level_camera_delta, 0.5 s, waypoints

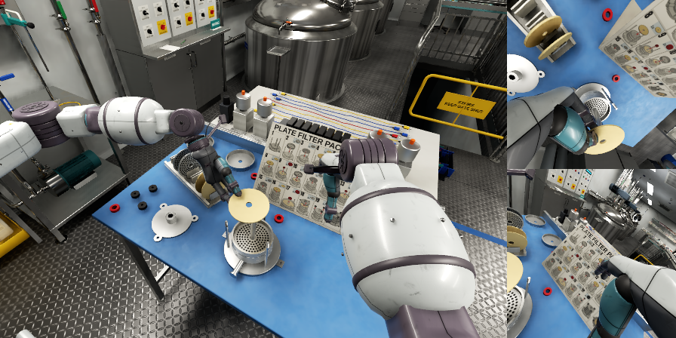R 213 523 470, 1 100 0, 14 0 99, 119, tips 21 -28 143, 30 144 145, 6 144 146. L -36 560 493, 63 15 -76, 9 -99 -12, 0, tips 21 -47 153, 30 -66 155, 6 -68 154. Base. Camera 773, 2 68 73, 100 -2 0

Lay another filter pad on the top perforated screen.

R500500499500500500500t499500500i500501500 L514520485499500500500t501490497i500507497m500503499 B500500500
